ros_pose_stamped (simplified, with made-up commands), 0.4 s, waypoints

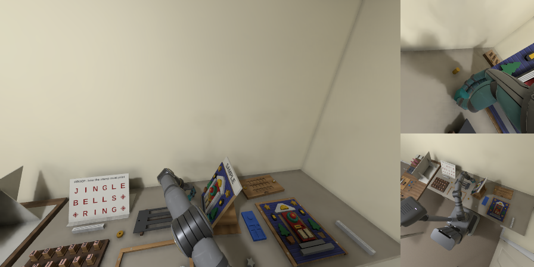R 581 118 28, 0 0 -100, 27 -96 0, 17, tips 13 25 104, 20 54 105, 5 54 105. Base. Camera 32 144 642, 91 -15 -39, -17 -99 0
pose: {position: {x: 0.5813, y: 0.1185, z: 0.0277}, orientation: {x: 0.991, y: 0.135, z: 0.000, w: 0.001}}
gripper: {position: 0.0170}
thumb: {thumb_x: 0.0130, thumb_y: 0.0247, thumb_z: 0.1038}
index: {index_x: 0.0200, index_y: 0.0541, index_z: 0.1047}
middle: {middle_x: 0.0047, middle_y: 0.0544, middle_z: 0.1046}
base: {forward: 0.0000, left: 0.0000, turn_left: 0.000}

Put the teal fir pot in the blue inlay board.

pose: {position: {x: 0.4913, y: 0.1137, z: 0.1326}, orientation: {x: 1.000, y: -0.016, z: 0.004, w: -0.003}}
gripper: {position: 0.0024}
thumb: {thumb_x: 0.0146, thumb_y: 0.0408, thumb_z: 0.0983}
index: {index_x: 0.0188, index_y: 0.0455, index_z: 0.1020}
middle: {middle_x: 0.0044, middle_y: 0.0461, middle_z: 0.1017}
base: {forward: 0.0000, left: -0.0002, turn_left: 0.000}
